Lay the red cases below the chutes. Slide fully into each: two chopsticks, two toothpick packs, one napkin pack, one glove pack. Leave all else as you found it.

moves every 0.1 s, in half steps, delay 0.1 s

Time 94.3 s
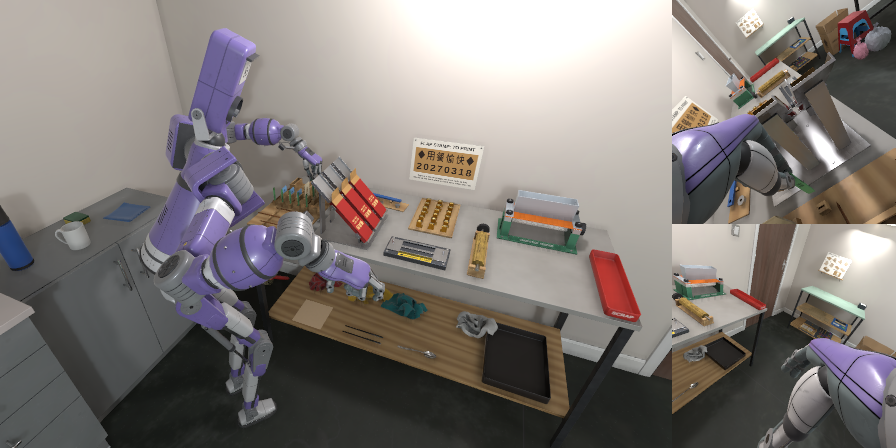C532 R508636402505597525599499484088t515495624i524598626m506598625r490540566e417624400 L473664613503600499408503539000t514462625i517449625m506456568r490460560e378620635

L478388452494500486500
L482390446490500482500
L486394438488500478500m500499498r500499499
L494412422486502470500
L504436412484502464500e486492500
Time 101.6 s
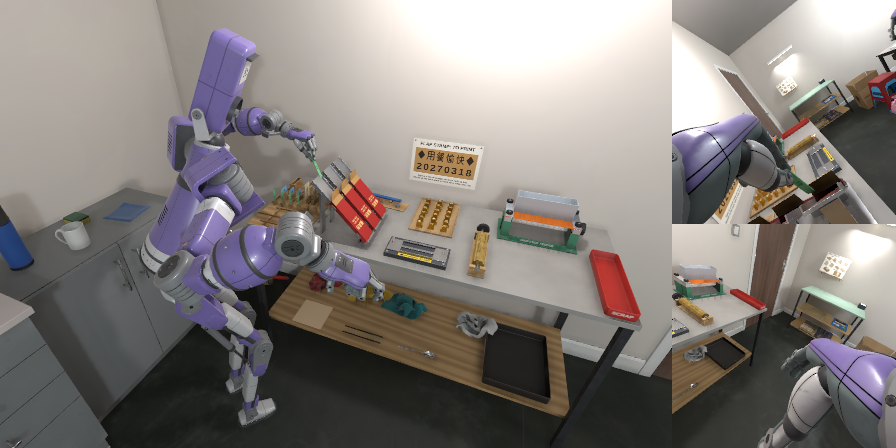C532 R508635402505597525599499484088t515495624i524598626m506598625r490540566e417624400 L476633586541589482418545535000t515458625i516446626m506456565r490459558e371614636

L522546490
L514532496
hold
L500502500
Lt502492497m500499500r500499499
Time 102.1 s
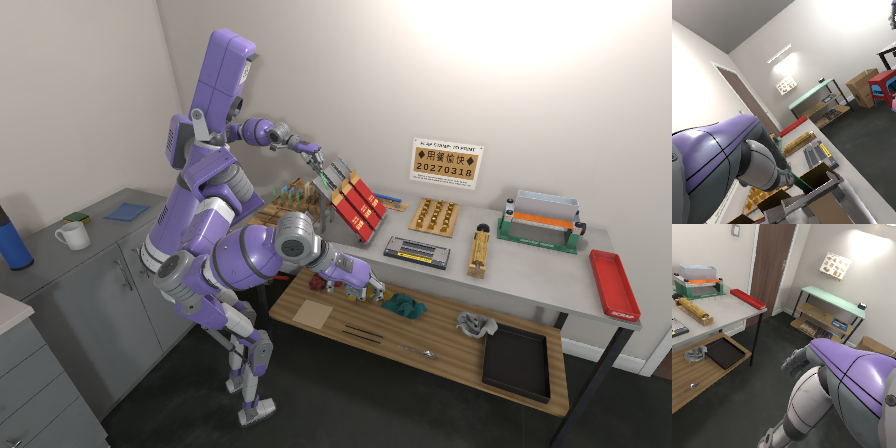C532 R508635402505597525599499484088t515495624i524598626m506598625r490540566e417624400 L482643584542589482418545535000t515458625i516446626m506456565r490459558e376620635

hold
Lt501496499i501504499
Lt499500500i500501500m500501500r500501501
Lt500501500i500499500
Lt500502500i500499500
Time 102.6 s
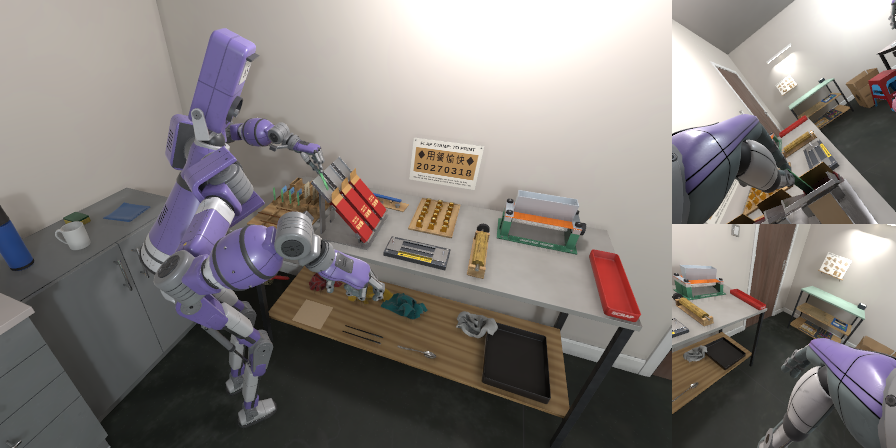C532 R508635402505597525599499484088t515495624i524598626m506598625r490540566e417624400 L482643584542589482418545535000t515459625i516445626m506455565r490458557e376620635

Lt500502500i500498500
Lt500503500i499497500
Lt500507500i499494500m500500502r500501503
Li499496500m500500504r500501505
Lr500501506
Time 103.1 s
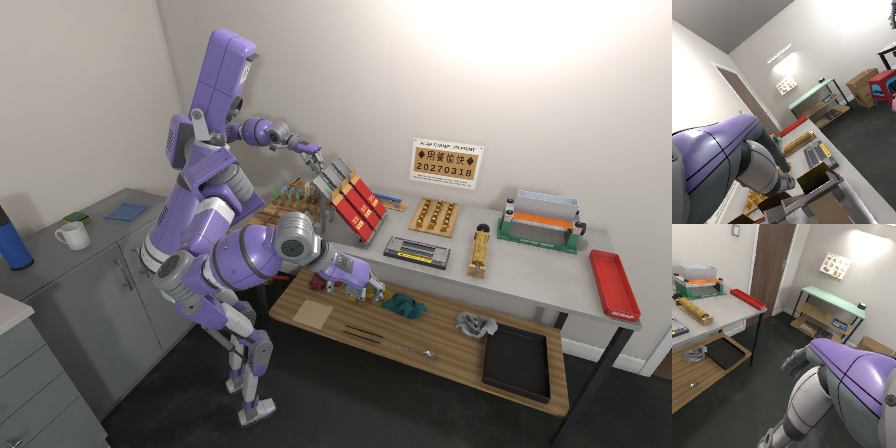C532 R508635402505597525599499484088t515495624i524598626m506598625r490540566e417624400 L482643584542589482418545535000t514463625i516441626m507456565r490459559e376620635

hold
Lm500500502r500500503
Lt501500499m500500502
Lm500500502
Lm500500502
L496502510500500502500m500500502
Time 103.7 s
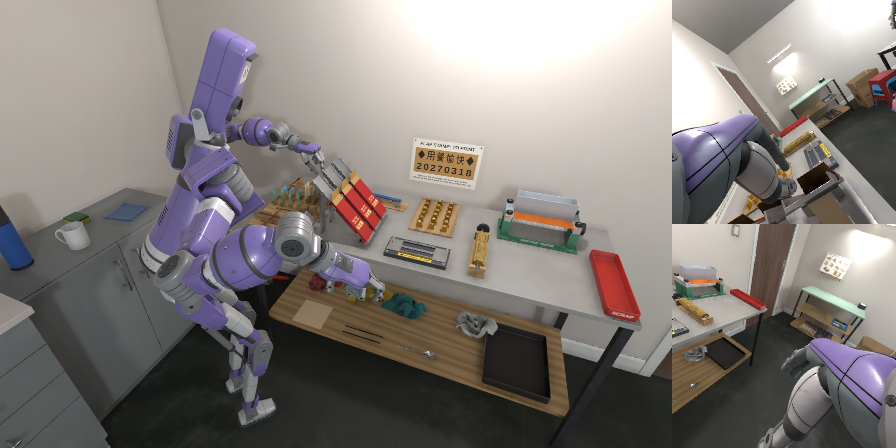C532 R508635402505597525599499484088t515495624i524598626m506598625r490540566e417624400 L482643584542589482418545535005t515467624i515439626m507456570r490460566e376620635

L490502528502500504500m500500502
L480506554504500508500m499500502
L472510576506500512500m499500502
L470518588508500516500
L470528594508502520500m500500501
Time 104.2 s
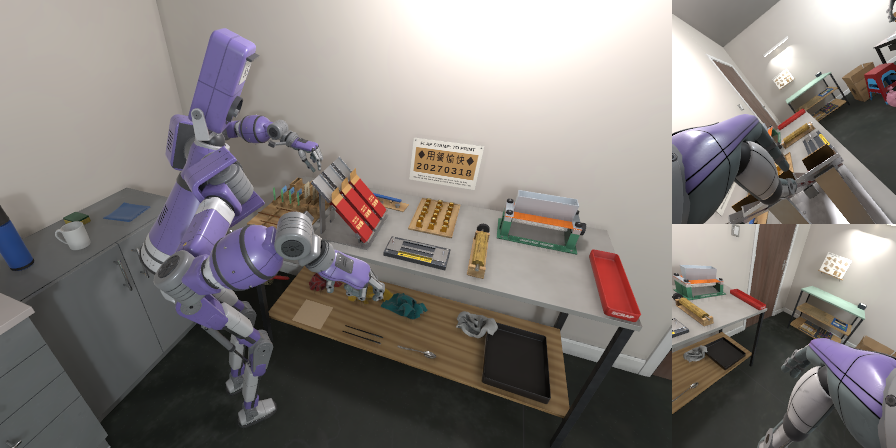C532 R508635402505597525599499484088t515495624i524598626m506598625r490540566e417624400 L477645595536592485416540536005t515467624i515439626m506456573r490460566e370617636

L474540596508502520500e484490500
L478550596510500520500
L480556592510500520500
L480560590510500522500
L480564592510500522500
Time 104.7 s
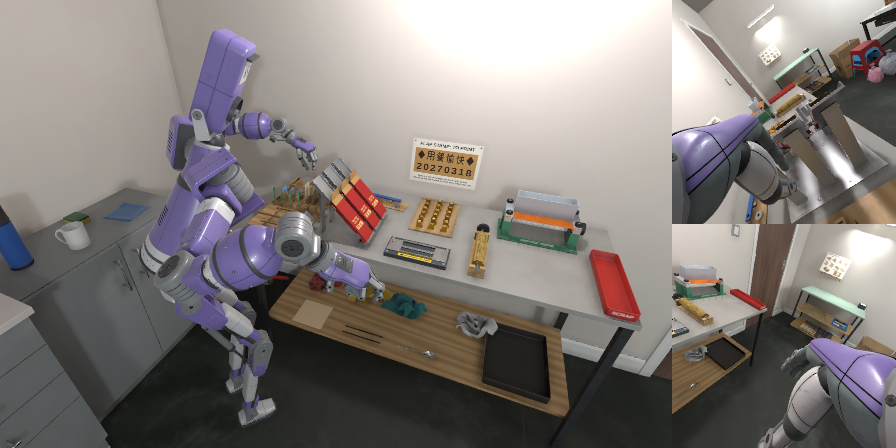C532 R508635402505597525599499484088t515495624i524598626m506598625r490540566e417624401 L470655619521597491411522539005t515467624i515439626m506457574r490460566e366616635

L480562592510500522500
L484564580510500518500
L486570566508498516500
L490564540506498510500
L496554520504500504500
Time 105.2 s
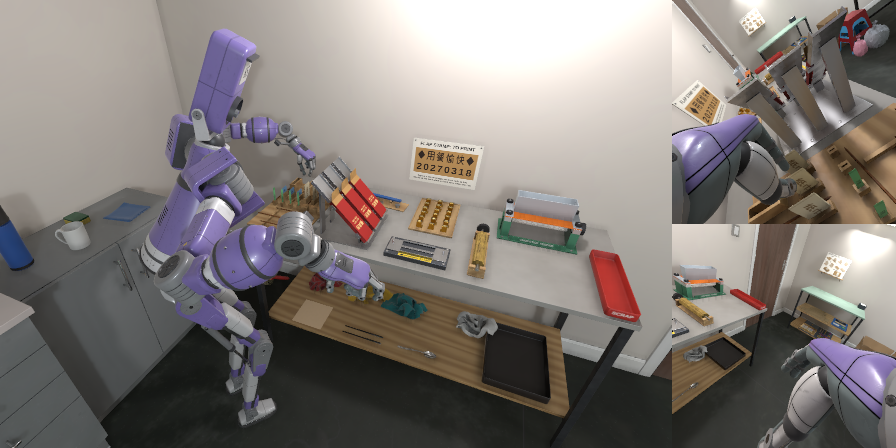C532 R508635402505597525599499484088t515495624i524598626m506598625r490540566e417624400 L464673643502600499408502540005t515467624i515439626m506457574r490460566e373620635

L500534506e508504498
hold
L500502500
hold
hold
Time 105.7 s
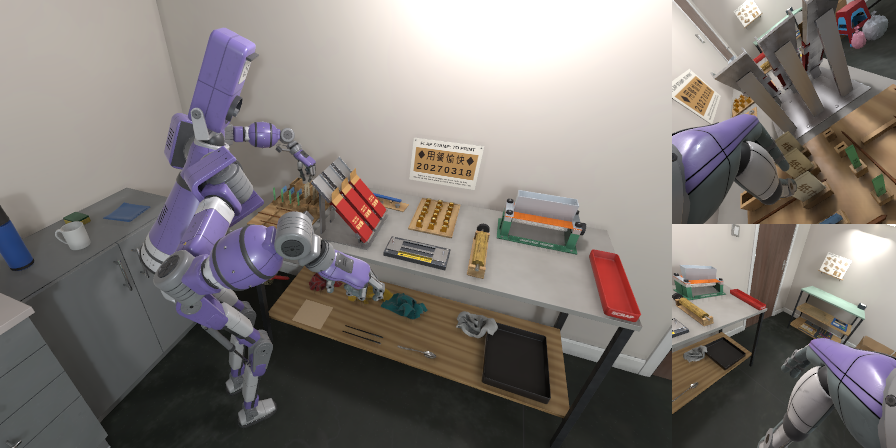C532 R508635402505597525599499484088t515495624i524598626m506598625r490540566e417624400 L463683647499600501408499540005t515467624i515439626m506457574r490460566e374622635

L500514500
L498528500500500502500t500498501i501504500
L498532500t500496501i501507500
L500526502t500495500i501507500
L500516500t500494499i501507499
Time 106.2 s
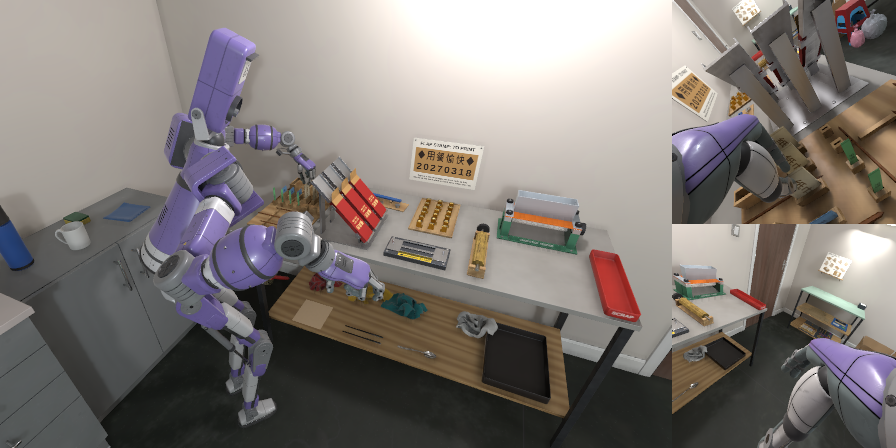C532 R508635402505597525599499484088t515495624i524598626m506598625r490540566e417624400 L463687647498600501408498540002t515466625i516442626m506457574r490460566e375624635

Lt500494499
Lt500499499i500502499
Lt501496498i501506498m500500499r500500499
L500498500t500494498i501509497m500500497r500500497
L500492500
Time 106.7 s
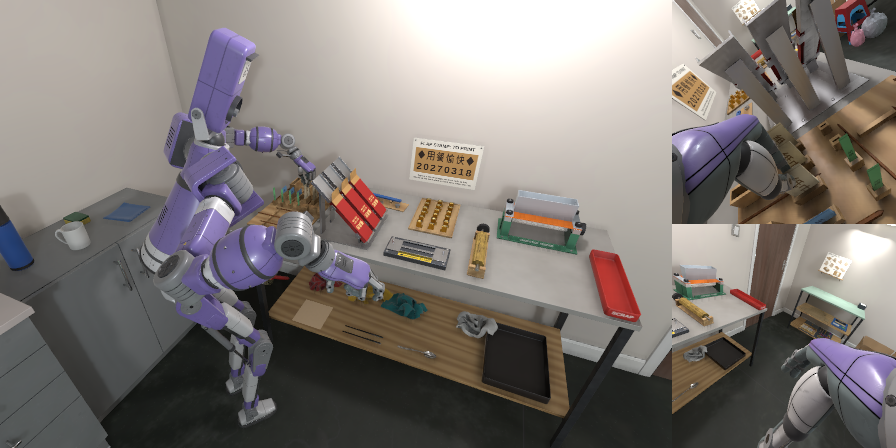C532 R508635402505597525599499484088t515495624i524598626m506598625r490540566e417624400 L463689647498600501408498540000t515462624i517448625m506456574r490460565e375625634

L500464500t500493498i501507498m500500497r500500497
L500434500i501506498m500500497r500500497
L498418494500500498500t501493498m500500497
L498410484498500494500m500500497r500500497
L496404466494500488500
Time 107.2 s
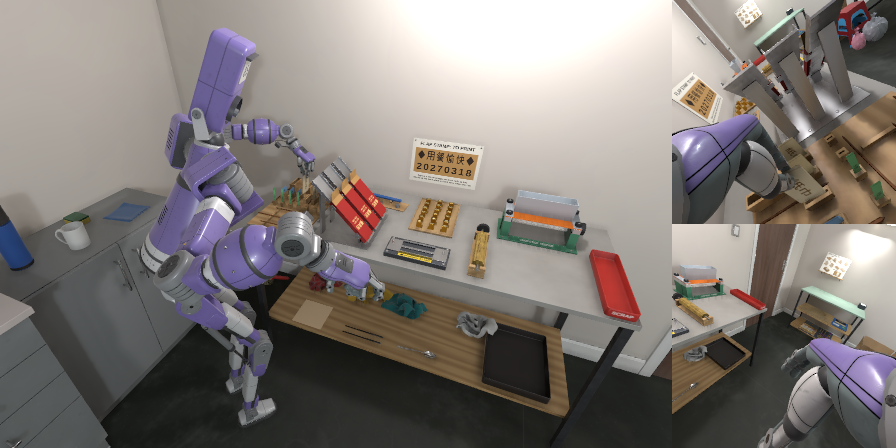C532 R508635402505597525599499484088t515495624i524598626m506598625r490540566e417624400 L462675646499600501408499540000t515462624i517448626m506456569r490460560e373620635

L492400446492500484500m500500497r500499498
L490398436490500480500e448468498
L490400434490500480500e452470496
L492400434490500480500m500499499r500498499e456476494
L494402432488500478500e464476494
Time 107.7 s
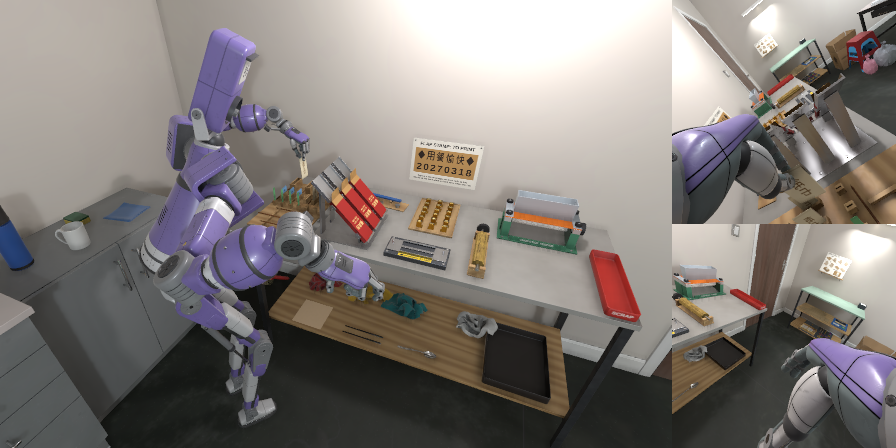C532 R508635402505597525599499484088t515495624i524598626m506598625r490540566e417624400 L461649632514599495409515539000t515462624i517448626m506456565r490459558e361612635

L500412424488500480500
L506422412490500480500
L518444400492500482500
L528460390492500484500
L536480390492502486500
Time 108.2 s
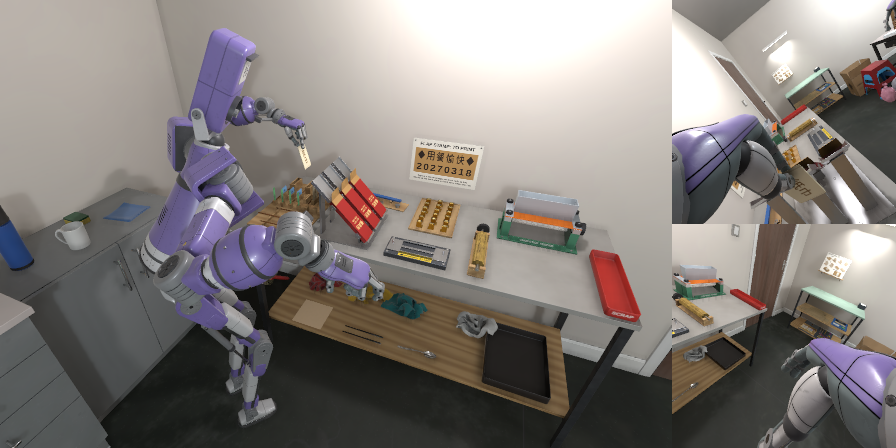C532 R508635402505597525599499484088t515495624i524598626m506598625r490540566e417624400 L464626605534593486414537536000t515462624i517448626m506455565r490457557e356608634

L538496400494502488500
L538522422496500492500
L536544448e546516504
L534560470498500498500
L534566482
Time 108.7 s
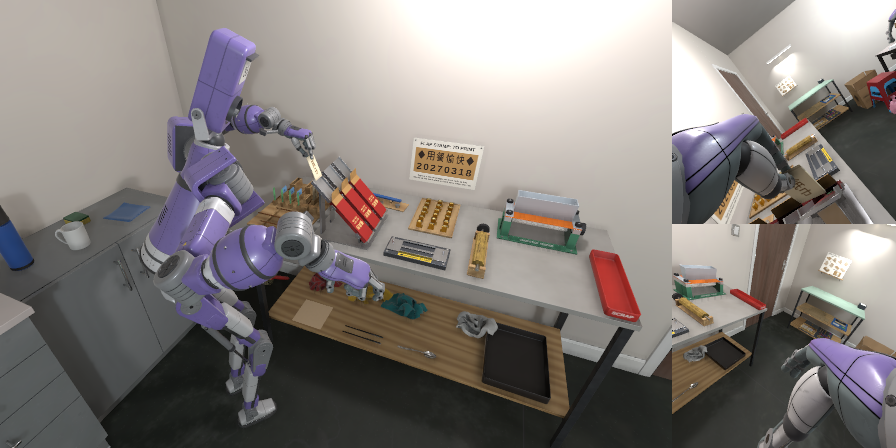C532 R508635402505597525599499484088t515495624i524598626m506598625r490540566e417624400 L474629585540590483417544536000t515462624i517448626m506455565r490457557e370611636

L528560488
L520546492
L510524496
hold
hold
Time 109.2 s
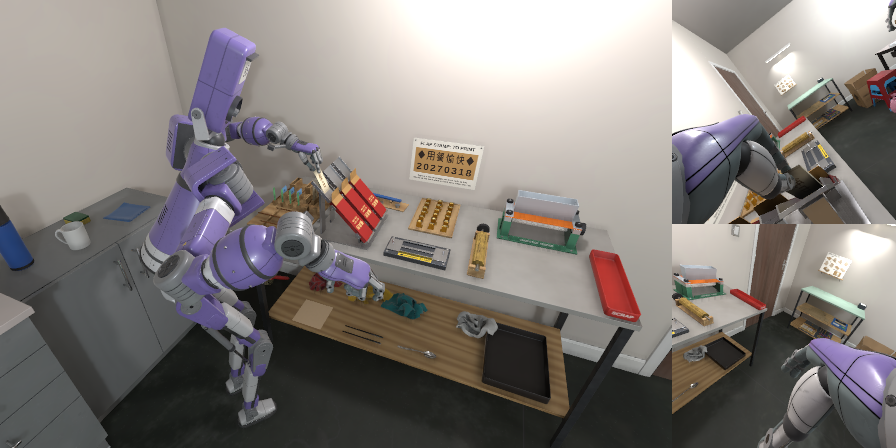C532 R508635402505597525599499484088t515495624i524598626m506598625r490540566e417624400 L480642581541589482418545535000t515462624i517448626m506455565r490457557e376618636

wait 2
Lt502495498i501505498
Lt500498500i500502500
Lt500501500i500499500
Lt500501500i500499500
Lt500502500i500498500
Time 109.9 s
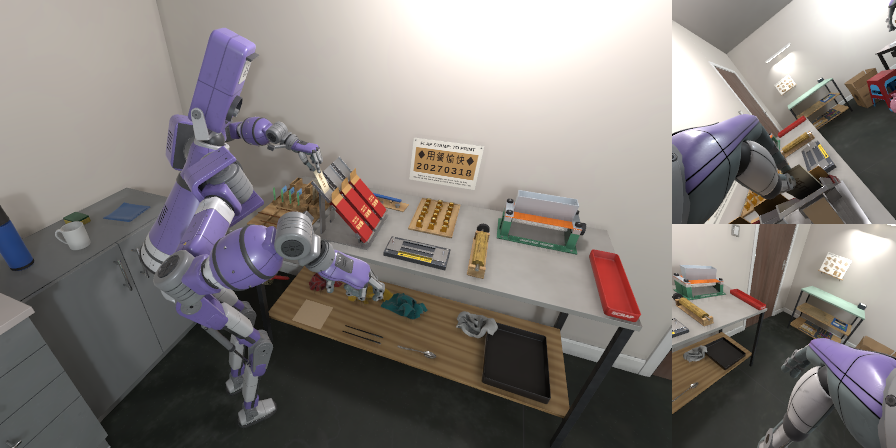C532 R508635402505597525599499484088t515495624i524598626m506598625r490540566e417624400 L480642581541589482418545535000t515463624i516447626m506455565r490457557e376618636

Lt500502500i500498500
Lt500505500i499493500m500500501r500501501
Lt500504500i499493500m500500502r500502505
Lt500502500m500503505r500501505
Lm500502505r500501506
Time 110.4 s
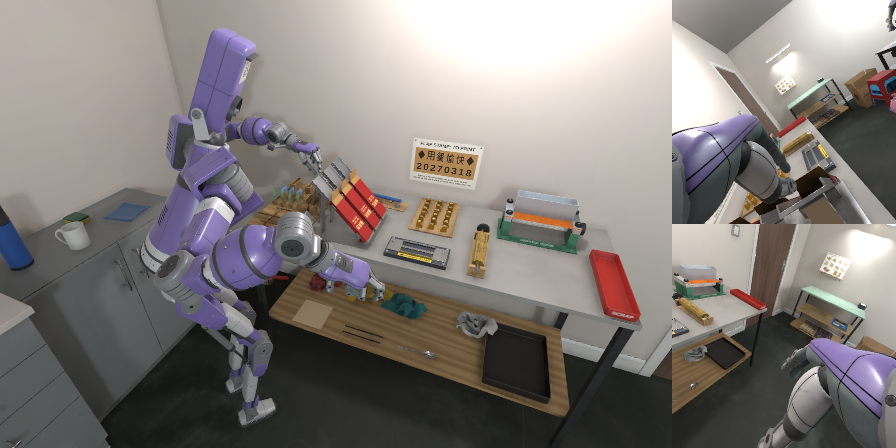C532 R508635402505597525599499484088t515495624i524598626m506598625r490540566e417624400 L480642582541589482418545535004t515468624i516441626m506455566r490458559e376618636

L500500504m500500503r500501504
L494502520502500502500m500500502r500501503
L486506542502500506500m500500502
L478512566504500510500m500500502r500500501
L472518586506500514500m500500502
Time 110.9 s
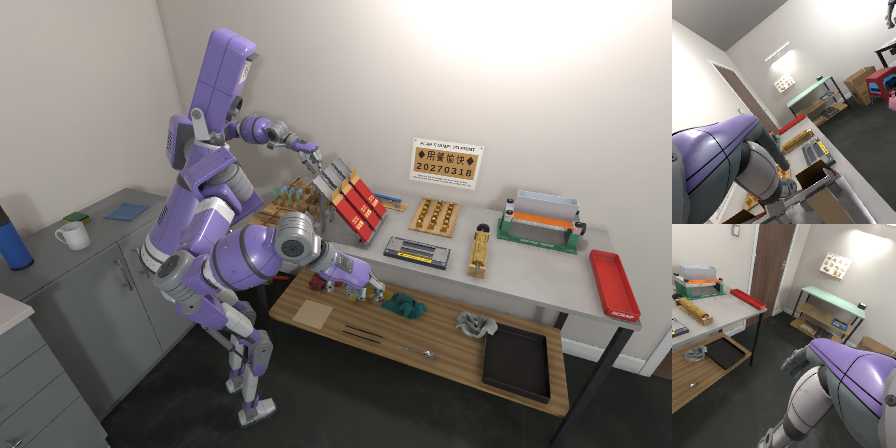C532 R508635402505597525599499484088t515495624i524598626m506598625r490540566e417624400 L478643586539591483417543536005t515468624i516439626m506457571r490460565e373617636

L468530594508500516500m500499502
L466542596508500516500
L466554592508500518500
L468562590508500518500
L468568586508500516500e490502498
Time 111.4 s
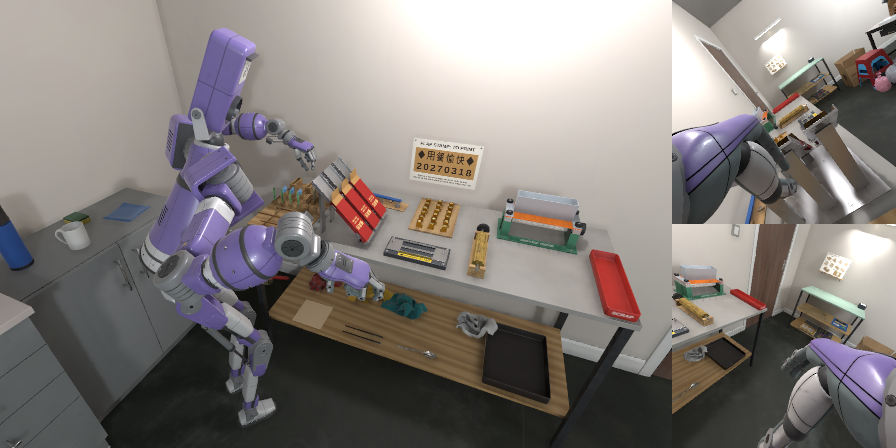C532 R508635402505597525599499484088t515495624i524598626m506598625r490540566e417624400 L470651609527595488412530538005t515468624i516439626m506456574r490460566e363615635

L468570586508500516500e496502500
L468568586508500516500
L468570584508500518500
L468570584510500518500
L470572582510500516500
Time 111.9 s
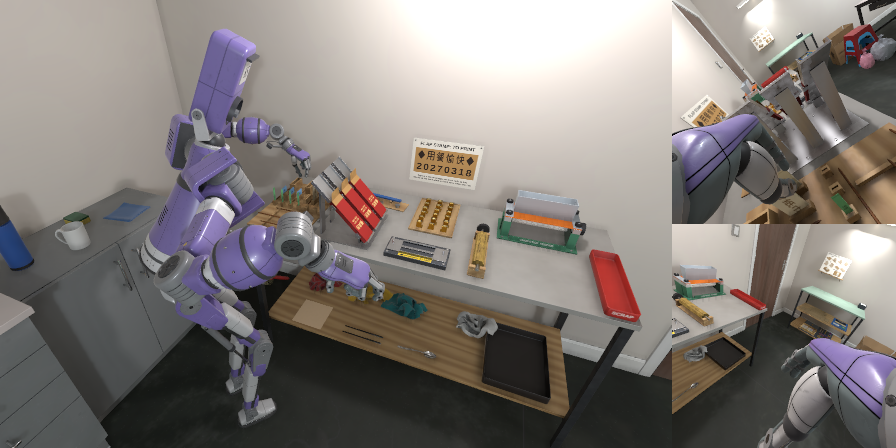C532 R508635402505597525599499484088t515495624i524598626m506598625r490540566e417624400 L460670632512599495409513539005t515468624i516439626m506456574r490460566e362617635

L476572566506500514500
L480572550504500510500
L490560528504500506500
L496546512
L498526504
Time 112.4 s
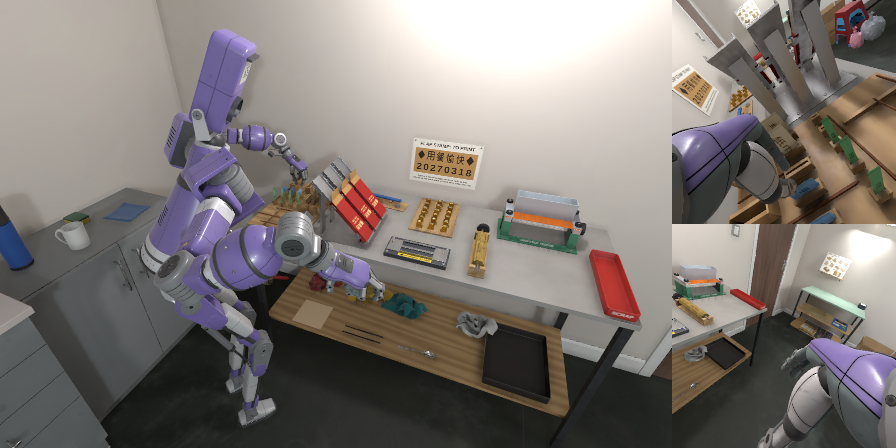C532 R508635402505597525599499484088t515495624i524598626m506598625r490540566e417624400 L453689651499600500408500540005t515468624i516439626m506456574r490460566e368623634

L500506500
hold
hold
L500514498
L500530498t500497500i500504500
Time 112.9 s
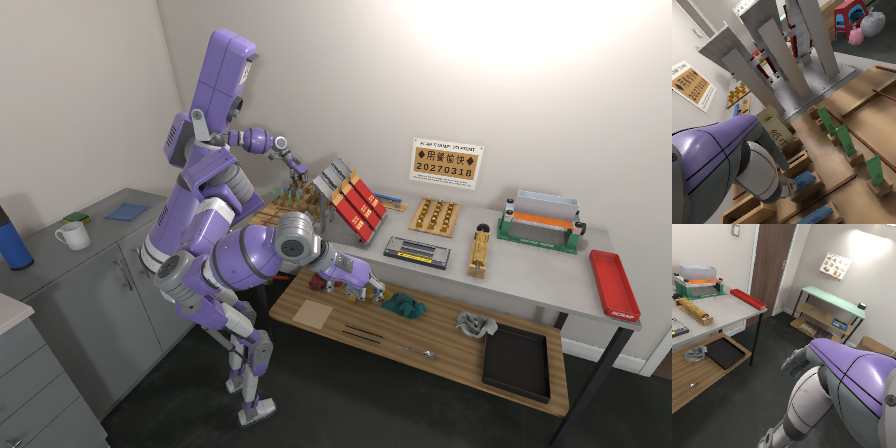C532 R508635402505597525599499484088t515495624i524598626m506598625r490540566e417624400 L453694652499600501408499540005t515468624i516439626m506456574r490460566e369624634

L500534498t500495500i500506500e510506498
L500528500t500495500i501506500
L500514500t500495500i501507500
L498506500500500502500t500496500i501506499
Lt500498499i500503499
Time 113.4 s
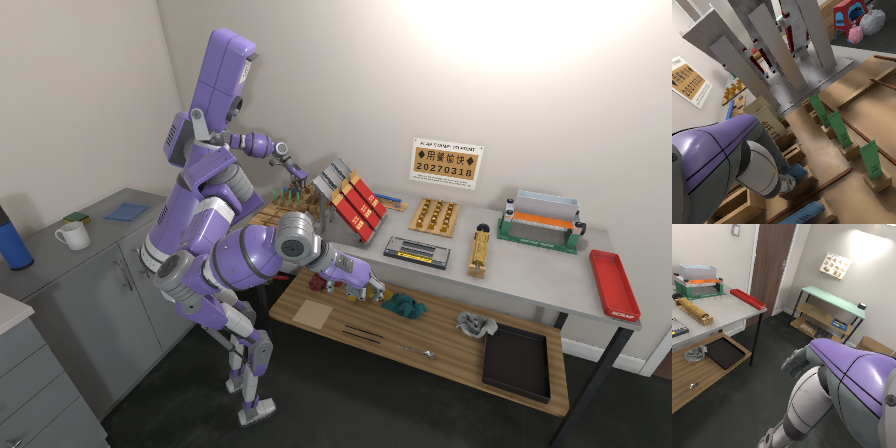C532 R508635402505597525599499484088t515495624i524598626m506598625r490540566e417624400 L452701651499600501408499540000t515463625i516446626m506456574r490460566e371626634

Lt501494497i501506497m500500498r500500498
L500498500t501493497i501507497m500500497r500500497
L500490500t501493498m500500497r500500497
L500464500m500500497r500500497
L502436498m500500497r500500497
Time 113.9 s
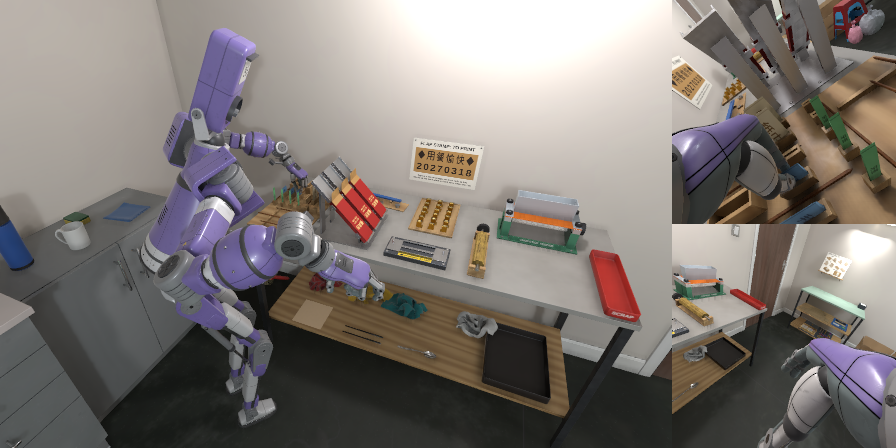C532 R508635402505597525599499484088t515495624i524598626m506598625r490540566e417624400 L452700651498600501408498540000t515462624i516447625m506456571r490460563e370626634

L502418490500500498500m500500497r500500497
L504410478
L506412450496500496500i501507498m500500497r500499498
L510412424496500492500
L512412410496500490500
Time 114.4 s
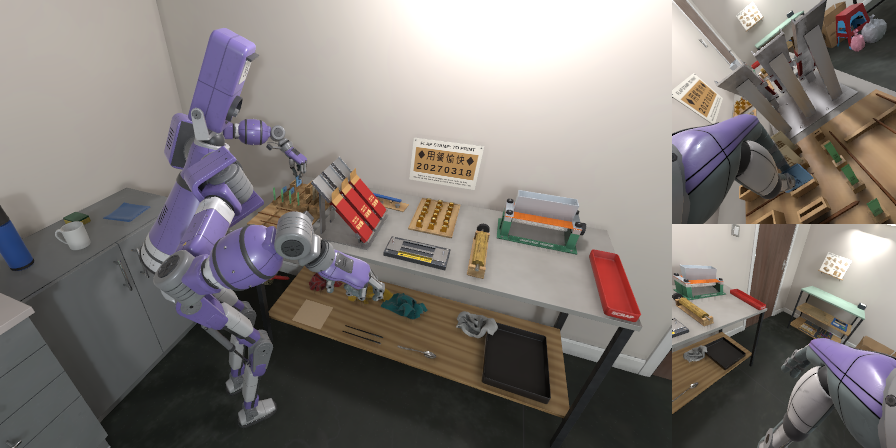C532 R508635402505597525599499484088t515495624i524598626m506598625r490540566e417624400 L454679645500600500408500540000t515462624i516447625m506456567r490459559e364618635

L512414410494500492500m500499498r500499499
L512412410494500492500
L512416412494500490500
L514416410494500490500e502478502
L516418410494500490500
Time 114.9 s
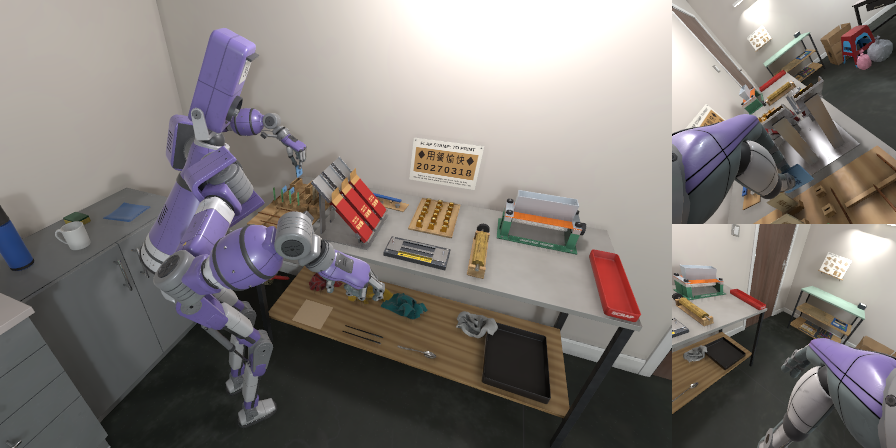C532 R508635402505597525599499484088t515495624i524598626m506598625r490540566e417624400 L458652618510599496409511539000t515462624i516447626m506455564r490458558e358612634

L526424408494500490500
L540434404494500488500
L558454406492500486500
L568472410492502486500e584502506
L568498424494500488500
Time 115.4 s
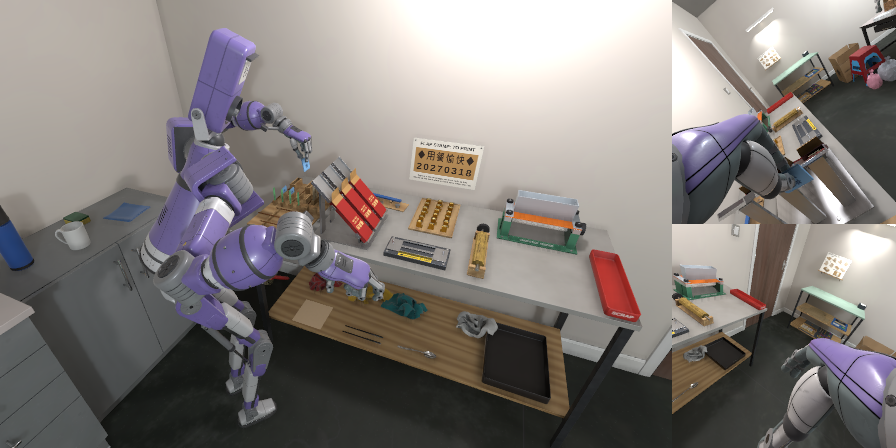C532 R508635402505597525599499484088t515495624i524598626m506598625r490540566e417624400 L469635592521597491410523538000t515462624i516447626m506455564r490458558e369609636

L560524442496500490500
L548550462
L536564478
L526562488
L520548492
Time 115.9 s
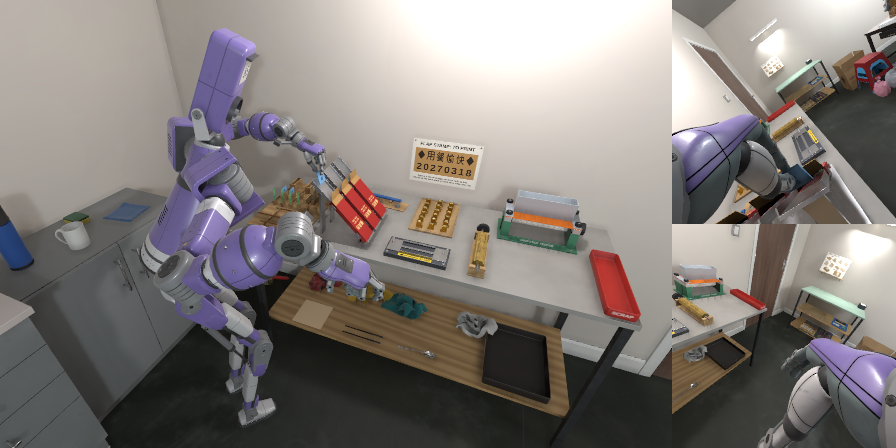C532 R508635402505597525599499484088t515495624i524598626m506598625r490540566e417624400 L483645580526596489412528538000t515462624i516447626m506455564r490458558e387615635

L510526496
hold
L500500500
hold
Lt500495498i501505498
Lt500498500i500502500
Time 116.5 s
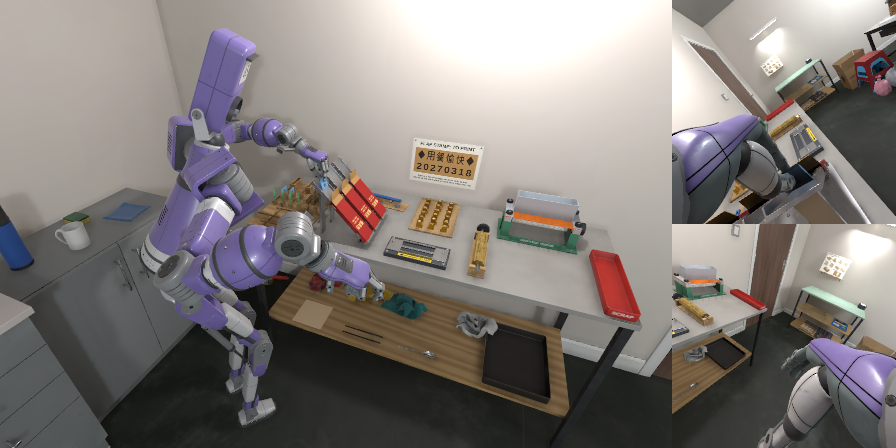C532 R508635402505597525599499484088t515495624i524598626m506598625r490540566e417624400 L485650579526596489412529538000t515462624i516447626m506455564r490458558e389619635

Lt500501500i500499500
Lt500501500i500499500
Lt500502500i500498499
Lt501502500i499493501
Lt500504499i498488500m500500502r500500501
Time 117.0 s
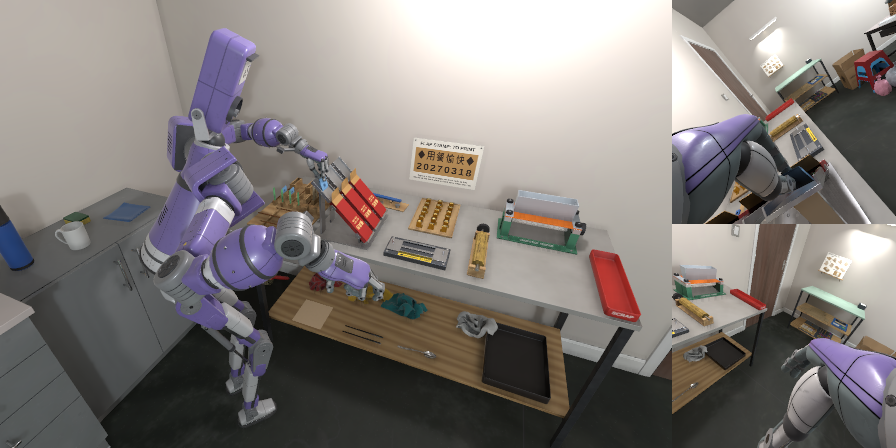C532 R508635402505597525599499484088t515495624i524598626m506598625r490540566e417624400 L485650579527596489412529538000t515465625i517448626m506455564r490458558e389619635

Lt500504500i498486500m500501505r500501504
Lt500502500i499493499m500501504r500501505
Li500500499m500500502r500501505
L498496502t500499500m500500502r500501504
L488480508m500500502r500501503
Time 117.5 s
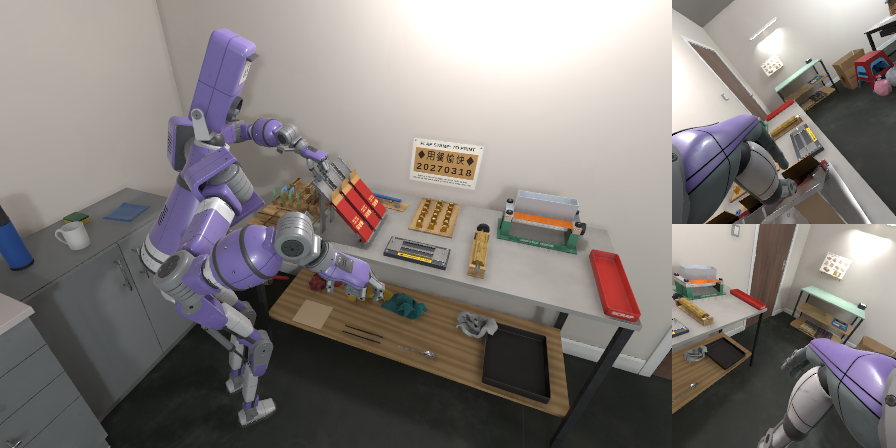C532 R508635402505597525599499484088t515495624i524598626m506598625r490540566e417624400 L485650579527596489412529538007t515469624i515437626m506456568r490459563e389619635

L474464518m500500502
L454472546502500506500m500500502
L440494574504500510500m500500502e422472508
L438522588504500514500m500500502
L440548594506500516500m500500502
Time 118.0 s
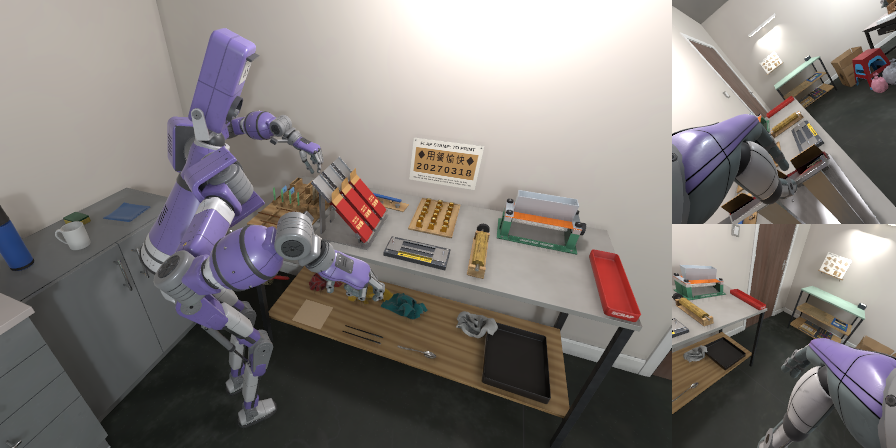C532 R508635402505597525599499484088t515495624i524598626m506598625r490540566e417624400 L476645589523597491411525538006t515468624i515439625m507456572r490460566e377614636

L448568590508500518500
L454578586508500518500m500500502
L458582582508502518500
L458586582508500518500
L466584570506500514500
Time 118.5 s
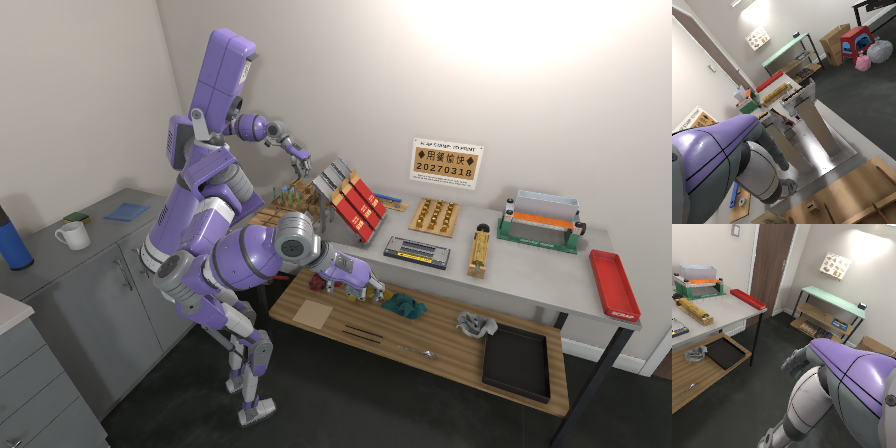C532 R508635402505597525599499484088t515495624i524598626m506598625r490540566e417624400 L461663614507600497409508540005t515468624i515439625m507456574r490460566e363614635

L472584556506500510500
L484572532504500506500
L492554514502500504500e508508500
L500526504
L500508500
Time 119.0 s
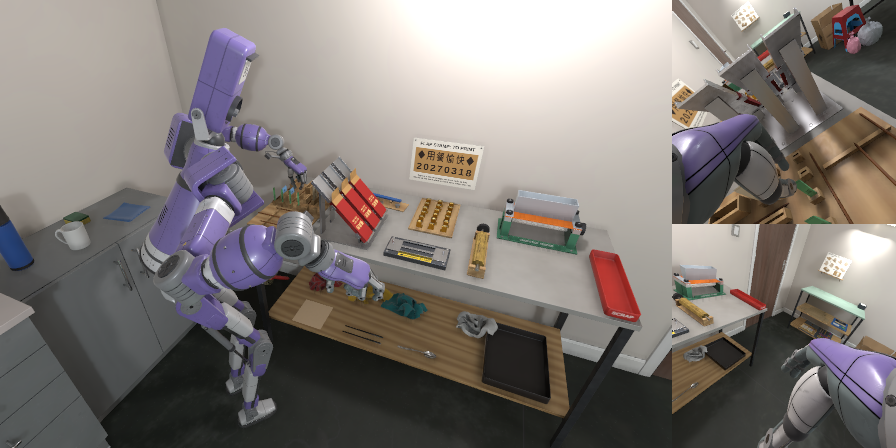C532 R508635402505597525599499484088t515495624i524598626m506598625r490540566e417624400 L454683626499600500408499540005t515468624i515439625m507456575r490460566e362618634

L500502498
hold
hold
hold
L500512500
L500526500t500497500i500502500
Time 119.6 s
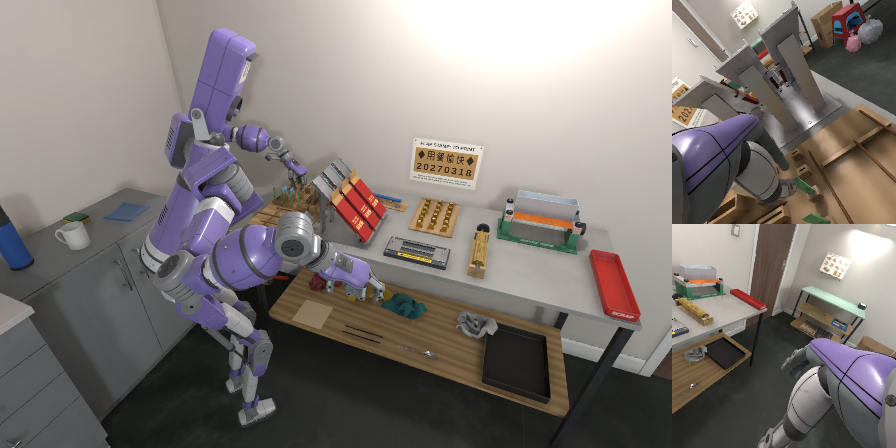C532 R508635402505597525599499484088t515495624i524598626m506598625r490540566e417624400 L454684626499600500408499540005t515468624i515439625m507456575r490460566e362618634

L500532498t500495500i500504500
L500528500502500500500t500495500
L498516500t500495500i500504500
Lt500496500i500504500
Lt500496500i500505500
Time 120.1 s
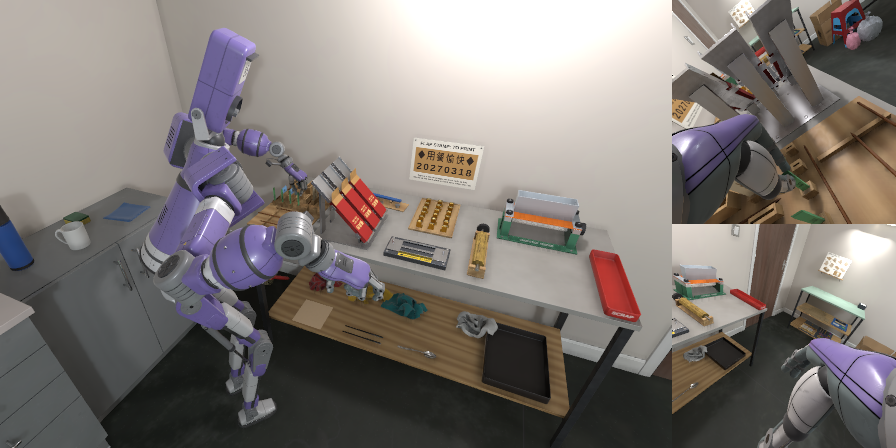C532 R508635402505597525599499484088t515495624i524598626m506598625r490540566e417624400 L454691626499600501408498540000t515462624i516443625m507456575r490460566e363620634

Lt500496500i501505500
L502498500t500498499i500503499
L502492500t501493497i501507497m500500497r500499498
L500464500r500500497
L500434500t501492498i501507498m500500497r500500497
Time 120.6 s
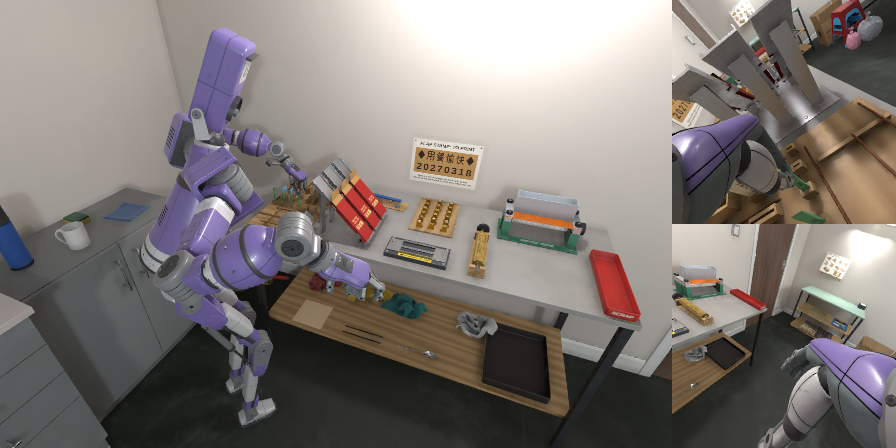C532 R508635402505597525599499484088t515495624i524598626m506598625r490540566e417624400 L454690626499600501408498540000t515460624i516446626m507456574r490460565e363620634

L504416498498500498500m500500497r500500497
L510408492496500494500m500500497r500500497
L522398486494500486500m500500497r500500497
L534390480490500478500
L538388476488500474500i502508497m500500497r500499498e500478502
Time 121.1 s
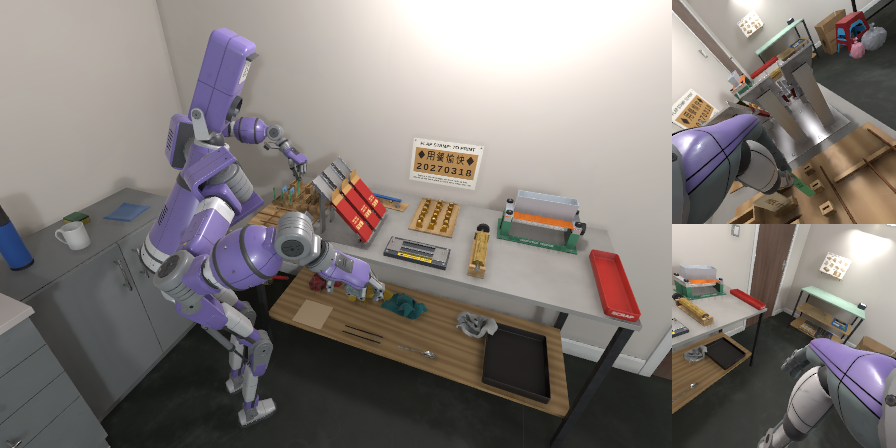C532 R508635402505597525599499484088t515495624i524598626m506598625r490540566e417624400 L457667624504600499408504540000t515459624i516446626m507456569r490460560e360615635

L540390474488500474500e502482502
L544390468488500472500e512486504
L550396462486500472500m500499498r500499499e520490504
L554408452488500474500e532494506
L560428446490500476500e542496506
